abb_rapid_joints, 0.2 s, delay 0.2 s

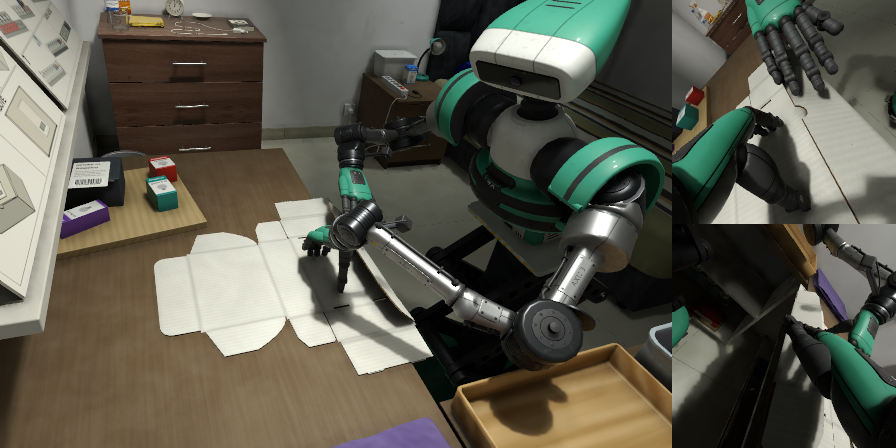R joints 18 53 -9 133 85 -72 -51, 402 -136 775, 19 13 -97, 1 99 14, 26, tips 56 104 74, 26 140 101, 2 150 106, -26 139 103, -40 123 85. L joints 71 33 -59 100 83 -71 -36, 505 2 775, 4 -2 -100, 0 100 -2, 96, tips 16 10 123, 21 -106 124, 5 -108 125, -13 -107 122, -28 -104 102. Torso joints 133. Base. Camera 823 691 1402, -34 -75 -56, -93 34 11
T_ROB_R: MoveAbsJ [18.2,53.3,-9.4,132.7,84.6,-71.7,-51.2], vmax, fine, tool0;
T_ROB_R: g_MoveTo 26.5;
T_ROB_R: Set_thumb [55.7,103.7,74.2];
T_ROB_R: Set_index [26.2,140.4,100.8];
T_ROB_R: Set_middle [2.0,149.9,105.8];
T_ROB_R: Set_ring [-25.9,139.3,102.9];
T_ROB_R: Set_little [-39.8,122.7,85.0];
T_ROB_L: MoveAbsJ [71.5,33.3,-58.6,100.1,83.2,-71.4,-36.1], vmax, fine, tool0;
T_ROB_L: g_MoveTo 96.0;
T_ROB_L: Set_thumb [15.8,9.7,123.0];
T_ROB_L: Set_index [21.0,-106.0,124.1];
T_ROB_L: Set_middle [4.6,-107.9,125.2];
T_ROB_L: Set_ring [-12.5,-106.9,121.6];
T_ROB_L: Set_little [-28.1,-104.4,102.2];
Set_torso [132.5];
Set_base [0.0,0.0,0.0];

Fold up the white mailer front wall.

T_ROB_R: MoveAbsJ [1.9,52.1,0.2,133.6,94.6,-68.0,-57.4], vmax, fine, tool0;
T_ROB_R: g_MoveTo 27.8;
T_ROB_R: Set_index [26.4,143.1,97.1];
T_ROB_R: Set_middle [4.1,152.9,101.8];
T_ROB_R: Set_ring [-25.2,131.8,108.6];
T_ROB_R: Set_little [-40.1,122.8,84.7];
T_ROB_L: MoveAbsJ [71.4,33.1,-59.4,99.4,83.0,-72.2,-36.6], vmax, fine, tool0;
T_ROB_L: g_MoveTo 86.9;
T_ROB_L: Set_thumb [16.3,6.5,123.5];
T_ROB_L: Set_index [21.1,-105.7,124.2];
T_ROB_L: Set_middle [7.6,-95.9,127.2];
Set_base [-0.2,-0.1,0.0];
